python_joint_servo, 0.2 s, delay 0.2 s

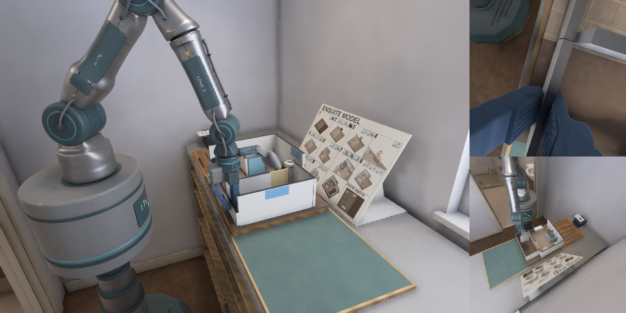R joints 13 37 124 2 18 63, 457 -94 69, 1 1 -100, 97 22 1, 7. Torso joints 233. Base. Camera 432 -831 562, 5 91 -41, 99 -9 -7
arm.servo_j([0.223, 0.642, 2.173, 0.027, 0.318, 1.098])
arm.gripper.move(0.007)
torso.move(0.233)
base.move(0.000, 0.000, 0.000)

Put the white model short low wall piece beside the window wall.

arm.servo_j([0.228, 0.650, 2.170, 0.052, 0.319, 1.069])
arm.gripper.move(0.017)
